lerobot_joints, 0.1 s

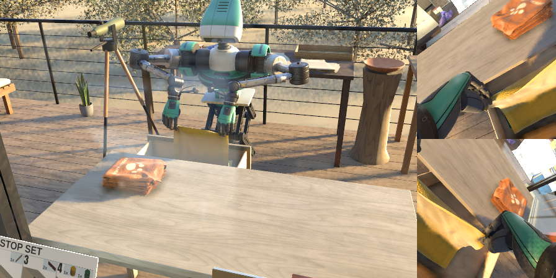R joints 114 45 -107 110 74 -72 59, 507 -130 927, -20 -13 -97, 97 13 -22, 0, tips 15 40 124, 21 51 126, 3 48 126, -13 47 122, -28 49 109. L joints 104 49 -98 112 73 -70 71, 499 106 921, -23 -14 -96, -97 -1 23, 0, tips 15 -40 125, 21 -55 127, 3 -55 127, -12 -47 122, -27 -49 109. Torso joints 223. Base. Camera 2128 572 1733, -85 -28 -45, -30 95 -4
{"right_j1.pos": 113.6, "right_j2.pos": 45.3, "right_j3.pos": -106.9, "right_j4.pos": 110.4, "right_j5.pos": 73.7, "right_j6.pos": -71.7, "right_j7.pos": 58.6, "right_grip.pos": 0, "right_thumb_x.pos": 14.8, "right_thumb_y.pos": 40.1, "right_thumb_z.pos": 123.9, "right_index_x.pos": 21.4, "right_index_y.pos": 50.9, "right_index_z.pos": 125.8, "right_middle_x.pos": 2.7, "right_middle_y.pos": 48.1, "right_middle_z.pos": 125.9, "right_ring_x.pos": -12.7, "right_ring_y.pos": 47.2, "right_ring_z.pos": 121.6, "right_little_x.pos": -28.0, "right_little_y.pos": 49.4, "right_little_z.pos": 109.2, "left_j1.pos": 104.4, "left_j2.pos": 49.4, "left_j3.pos": -97.8, "left_j4.pos": 112.4, "left_j5.pos": 72.9, "left_j6.pos": -69.5, "left_j7.pos": 71.0, "left_grip.pos": 0, "left_thumb_x.pos": 14.6, "left_thumb_y.pos": -40.2, "left_thumb_z.pos": 124.7, "left_index_x.pos": 20.8, "left_index_y.pos": -55.1, "left_index_z.pos": 126.7, "left_middle_x.pos": 2.8, "left_middle_y.pos": -54.6, "left_middle_z.pos": 126.6, "left_ring_x.pos": -12.5, "left_ring_y.pos": -46.9, "left_ring_z.pos": 122.1, "left_little_x.pos": -27.0, "left_little_y.pos": -49.2, "left_little_z.pos": 109.0, "t1.pos": 222.7, "forward.pos": 0.0, "left.pos": 0.0, "turn_left.pos": 0.0}

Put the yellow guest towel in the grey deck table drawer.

{"right_j1.pos": 111.6, "right_j2.pos": 45.2, "right_j3.pos": -107.9, "right_j4.pos": 109.8, "right_j5.pos": 68.1, "right_j6.pos": -68.6, "right_j7.pos": 61.1, "right_grip.pos": 0, "right_thumb_x.pos": 20.4, "right_thumb_y.pos": 78.6, "right_thumb_z.pos": 101.2, "right_index_x.pos": 18.2, "right_index_y.pos": 25.4, "right_index_z.pos": 112.6, "right_middle_x.pos": 5.3, "right_middle_y.pos": 36.0, "right_middle_z.pos": 119.0, "right_ring_x.pos": -12.7, "right_ring_y.pos": 47.9, "right_ring_z.pos": 121.7, "right_little_x.pos": -27.7, "right_little_y.pos": 49.6, "right_little_z.pos": 109.2, "left_j1.pos": 102.5, "left_j2.pos": 48.8, "left_j3.pos": -98.8, "left_j4.pos": 111.5, "left_j5.pos": 67.2, "left_j6.pos": -66.3, "left_j7.pos": 72.6, "left_grip.pos": 0, "left_thumb_x.pos": 20.8, "left_thumb_y.pos": -81.5, "left_thumb_z.pos": 100.9, "left_index_x.pos": 18.5, "left_index_y.pos": -29.2, "left_index_z.pos": 114.6, "left_middle_x.pos": 4.8, "left_middle_y.pos": -40.6, "left_middle_z.pos": 119.2, "left_ring_x.pos": -12.5, "left_ring_y.pos": -47.1, "left_ring_z.pos": 122.0, "left_little_x.pos": -27.0, "left_little_y.pos": -49.2, "left_little_z.pos": 109.0, "t1.pos": 222.7, "forward.pos": 0.0, "left.pos": 0.1, "turn_left.pos": 0.0}
